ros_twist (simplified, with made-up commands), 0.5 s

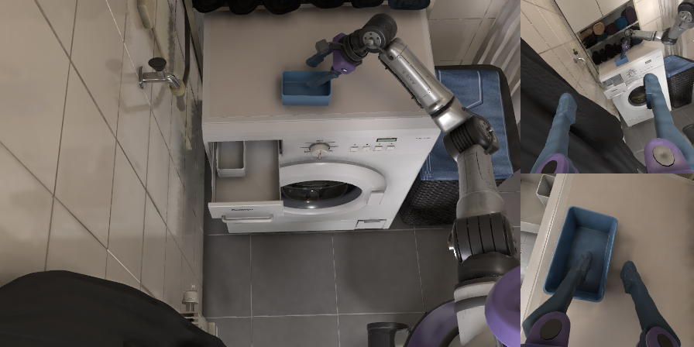R 322 -759 169, 64 -3 -77, -6 -100 -1, 44. L 447 60 397, -6 -100 -7, -98 8 -20, 100. Camera 424 41 1458, 2 -38 -92, -100 2 -3

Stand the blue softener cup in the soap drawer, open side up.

right_twist: {linear: {x: 0.003, y: -0.002, z: -0.011}, angular: {x: 0.00, y: 0.00, z: 0.02}}
right_gripper: {position: 0.004}
left_twist: {linear: {x: 0.000, y: 0.000, z: 0.000}, angular: {x: 0.00, y: 0.00, z: 0.00}}
left_gripper: {position: 0.100}
